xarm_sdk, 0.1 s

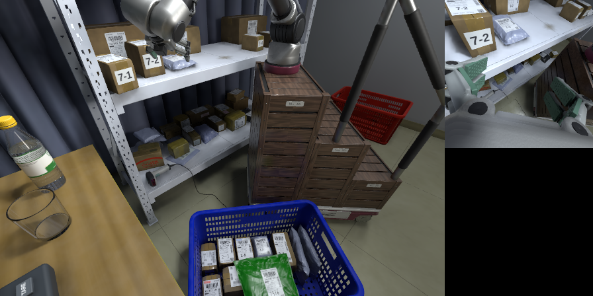R 733 232 1005, 2 -81 -59, -100 3 -7, 112. Camera 491 1023 1179, 6 -79 -61, -100 -7 -1
arm.set_servo_cartesian([733.1, 231.5, 1004.7, -172.8, -53.5, -97.8])
arm.set_gripper_position(849)

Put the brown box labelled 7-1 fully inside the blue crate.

arm.set_servo_cartesian([751.6, 239.0, 1001.0, -170.5, -55.9, -90.6])
